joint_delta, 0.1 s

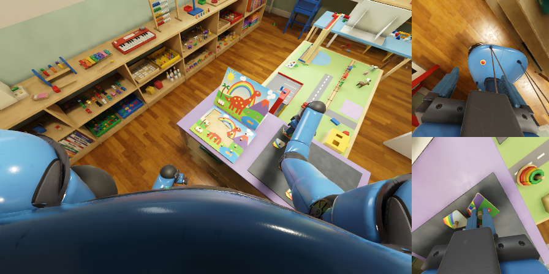R joints 27 32 66 0 -99 -56, 565 -465 840, 0 0 -100, 48 -88 0, 13. L joints -11 -34 119 0 -84 11, 216 190 726, 0 0 -100, 0 -100 0, 94. Torso joints 674. Base. Camera 93 6 1580, 46 5 -89, 11 -99 0

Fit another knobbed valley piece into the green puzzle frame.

R467451594499455633487 L502500500500500498500 B500500500
